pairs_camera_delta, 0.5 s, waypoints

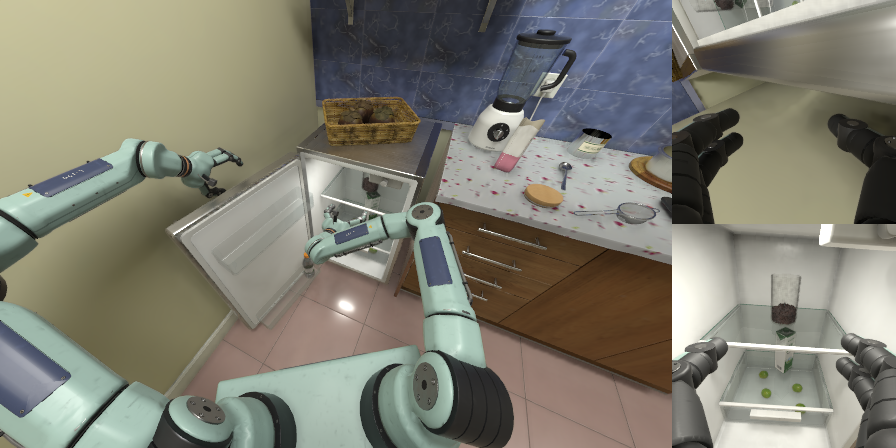R 52 -52 994, 39 -51 76, 91 30 -27, 128, tips 0 -76 177, 15 74 178, -15 74 178. L -390 -172 807, 23 -6 97, -49 86 17, 100, tips 0 62 177, 15 -60 179, -15 -61 178. Camera 1332, 0 -68 -73

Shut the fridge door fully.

R: position x=-8 y=+9 z=-8 rotation rx=-0.1 ry=+0.8 rz=+0.8 grip=+1 thumb thumb_x=+0 thumb_y=+0 thumb_z=+0 index index_x=+0 index_y=+0 index_z=+0 middle middle_x=+0 middle_y=+0 middle_z=+0 | L: position x=+0 y=+4 z=+4 grip=+1 thumb thumb_x=+0 thumb_y=+0 thumb_z=+0 index index_x=+0 index_y=+0 index_z=+0 middle middle_x=+0 middle_y=+0 middle_z=+0
